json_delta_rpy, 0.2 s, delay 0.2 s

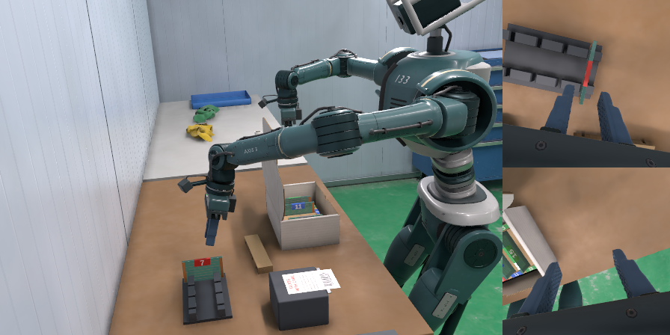R 401 -296 198, 0 1 -100, 0 -100 -1, 64. L 613 228 127, 25 5 -97, 18 -98 -1, 30. Base. Camera 431 1281 687, 6 -94 -34, -100 -4 -6

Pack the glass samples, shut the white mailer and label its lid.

{"left": {"position": {"x": 4.1, "y": 1.5, "z": -8.1}}}
